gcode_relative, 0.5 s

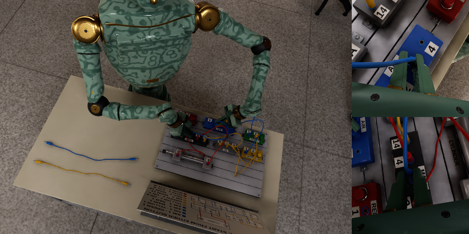R 418 131 895, 29 57 -77, 88 -47 -2, 10. L 388 288 879, -5 -58 -81, -99 10 -1, 10. Base. Camera 831 -144 2083, -39 17 -90, 23 97 9

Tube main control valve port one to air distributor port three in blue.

T1 G91 G1 X0.9 Y1.3 Z-12.4 A0.2 B0.1 C0.0 S0.2
T2 G91 G1 X0.0 Y0.0 Z0.0 A0.0 B0.0 C0.0 S0.9
